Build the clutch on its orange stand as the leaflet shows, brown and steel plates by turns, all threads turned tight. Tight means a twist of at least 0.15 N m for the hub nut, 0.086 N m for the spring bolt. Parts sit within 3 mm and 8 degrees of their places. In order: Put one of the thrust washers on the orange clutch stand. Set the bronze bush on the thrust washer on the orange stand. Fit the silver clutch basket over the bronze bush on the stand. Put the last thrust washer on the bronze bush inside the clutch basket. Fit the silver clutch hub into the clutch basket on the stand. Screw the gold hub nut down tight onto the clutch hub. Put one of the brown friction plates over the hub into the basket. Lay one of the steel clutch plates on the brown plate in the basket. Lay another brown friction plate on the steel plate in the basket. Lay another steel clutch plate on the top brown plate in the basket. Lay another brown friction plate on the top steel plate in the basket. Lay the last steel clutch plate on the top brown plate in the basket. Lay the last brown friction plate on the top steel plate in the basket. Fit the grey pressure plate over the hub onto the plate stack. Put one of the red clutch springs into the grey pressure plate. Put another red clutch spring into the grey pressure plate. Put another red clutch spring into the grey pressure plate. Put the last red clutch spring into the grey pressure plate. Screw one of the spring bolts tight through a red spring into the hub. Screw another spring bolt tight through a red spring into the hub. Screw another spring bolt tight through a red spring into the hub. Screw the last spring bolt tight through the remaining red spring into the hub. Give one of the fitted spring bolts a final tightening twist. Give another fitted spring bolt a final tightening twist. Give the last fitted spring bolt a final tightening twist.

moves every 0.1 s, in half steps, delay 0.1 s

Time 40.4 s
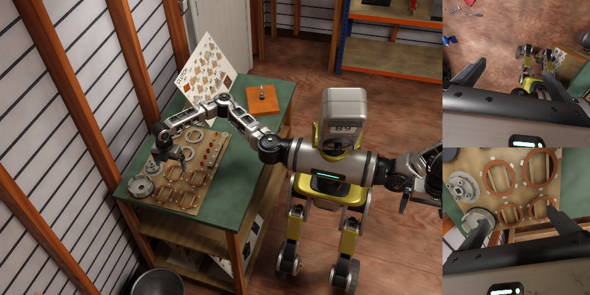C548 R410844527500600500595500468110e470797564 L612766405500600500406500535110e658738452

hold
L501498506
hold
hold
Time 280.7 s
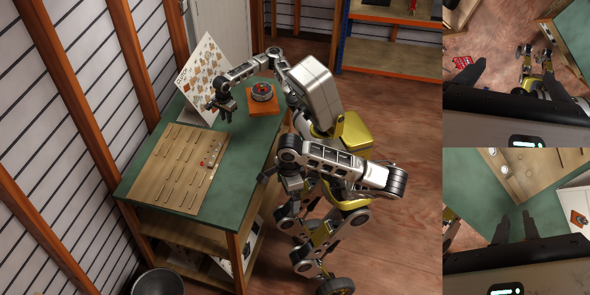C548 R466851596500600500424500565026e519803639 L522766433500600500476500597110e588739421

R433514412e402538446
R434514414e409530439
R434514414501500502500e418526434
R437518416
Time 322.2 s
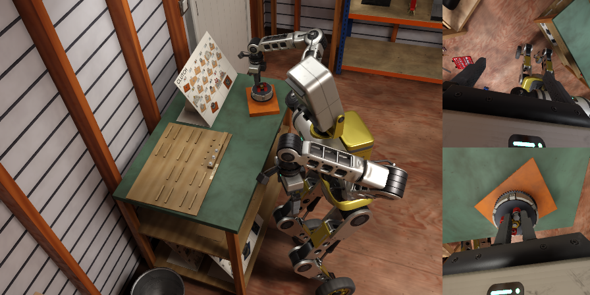C548 R509850662501600497511503599018e573777637 L522766433500600500476500597110e588739421

R500500500499384503500
R500500500499384503500
R500500500499386503500
R499500498498386504500
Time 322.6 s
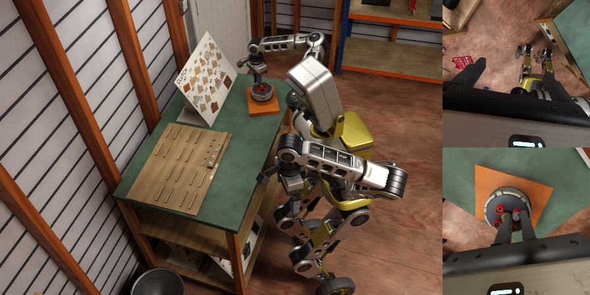C548 R509850662501600498431502572018e574781638 L522766433500600500476500597110e588739421

R502500499498386504500
R500500500499386503500
R500500500499386503500
R500500500499386503500
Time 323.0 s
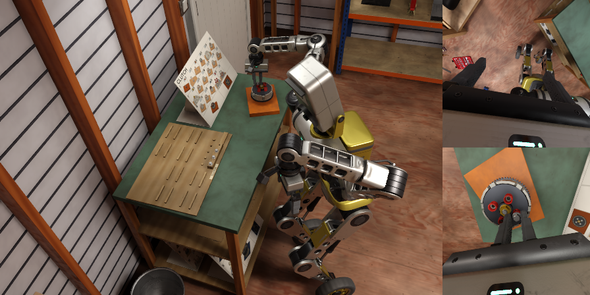C548 R509850662501600498400501493018e575784638 L522766433500600500476500597110e588739421

R500500500498392504500
R500500500498432501500
hold
hold
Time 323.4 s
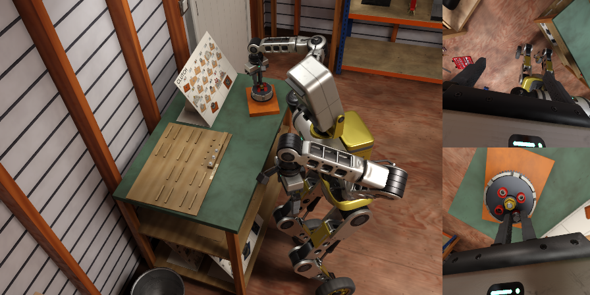C548 R509850662501600498417500445018e575785638 L522766433500600500476500597110e588739421

hold
R500500500500500500489
hold
hold
hold
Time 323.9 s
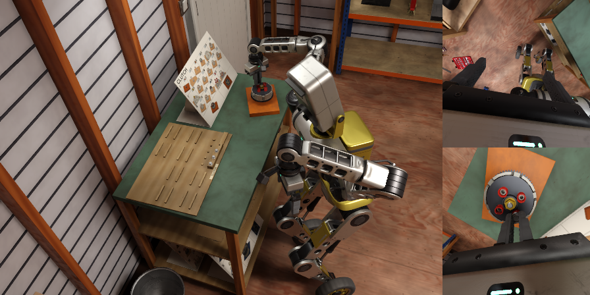C548 R509850662501600498417500445011e575785638 L522766433500600500476500597110e588739421

R500500500500526500496
R500500500502572499500
R500500500501604497500e499490498
R500500500502614496500
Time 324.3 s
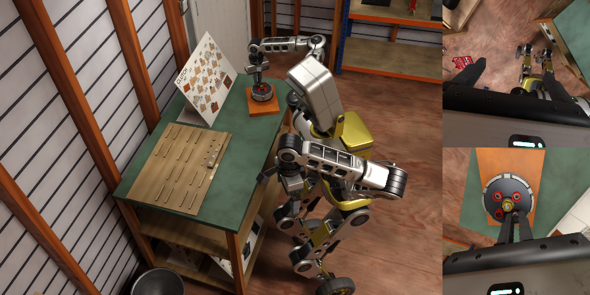C548 R509850662501600497401500488011e575784638 L522766433500600500476500597110e588739421

R500500500502616496500
R500500500502614496500
R500500500500614496500e493488500
R502500499500614496500
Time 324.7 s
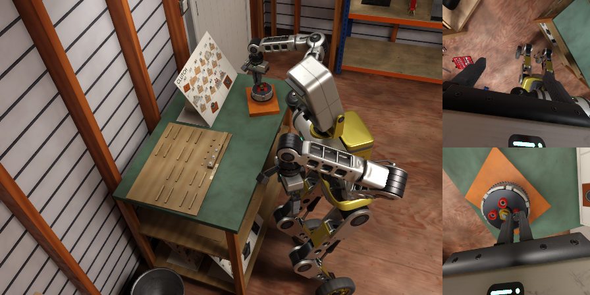C548 R509850662501600498427502569011e574780638 L522766433500600500476500597110e588739421

R502500499502616496500
R502500499502616496500
R502500499500614496500
R502500499500614496500
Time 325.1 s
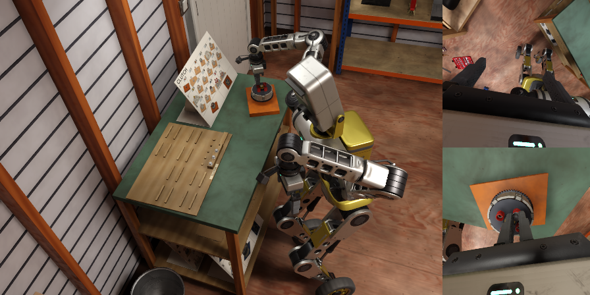C548 R509850663501600498506502600011e573776637 L522766433500600500476500597110e588739421

R502500499501614497500
R502500499501616497500e494486497
R501500497500616496500
R501500497500614496500
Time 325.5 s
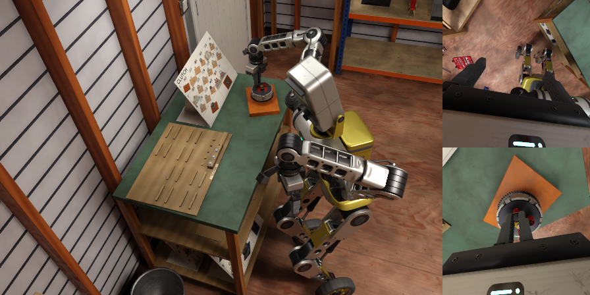C548 R509850663501600498581501559011e571772636 L522766433500600500476500597110e588739421

R501500497502614496500
R501500497502614496500
R501500497501614497500
R501500497501616497500
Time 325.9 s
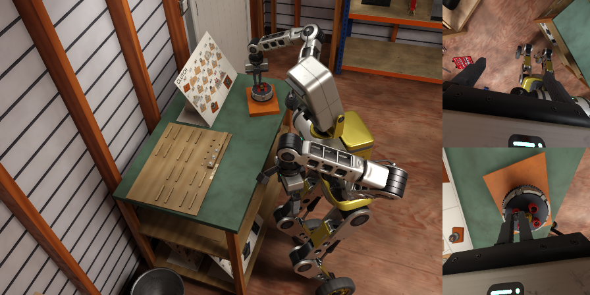C548 R509850663501600498597499477011e568766634 L522766433500600500476500597110e588739421

R501500497501616497500
R499500498501614497500
R499500498501614497500
R499500498501614497500
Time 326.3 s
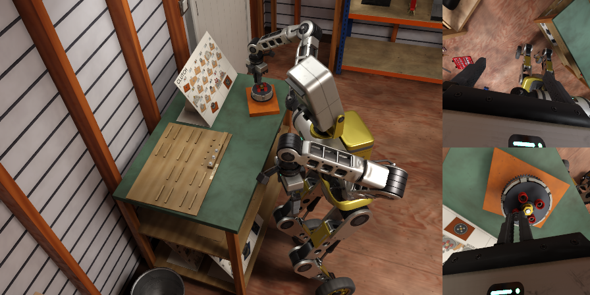C548 R509850662501600498544498410011e563760632 L522766433500600500476500597110e588739421

R499500498501588497500
R497500499501542497500
R497500499500510500500
hold
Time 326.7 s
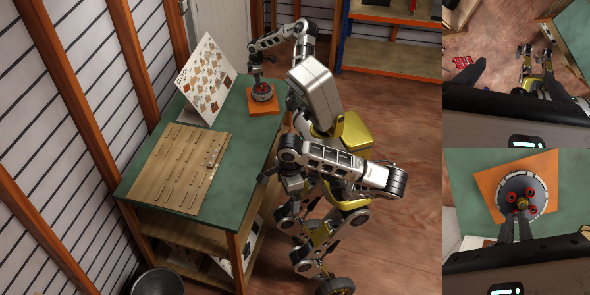C548 R509850662502600498505498400011e559757630 L522766433500600500476500597110e588739421

hold
R497500499500500500510
R497500499500500500507
R500500500
hold
